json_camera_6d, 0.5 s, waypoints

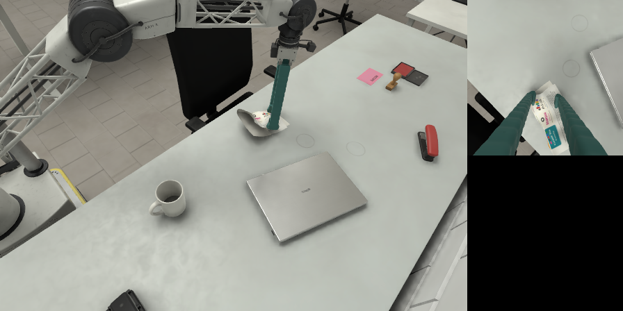R 159 -158 1084, -4 63 78, -10 77 -63, 70. Camera 1535, 4 -61 -79
{"arm": {"position": [0.159, -0.158, 1.084], "rotation": [0.994, 0.104, -0.036, -0.104, 0.770, -0.629], "gripper": 0.070}}

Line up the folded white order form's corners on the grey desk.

{"arm": {"position": [0.161, -0.160, 1.088], "rotation": [0.996, 0.087, -0.018, -0.078, 0.765, -0.639], "gripper": 0.061}}
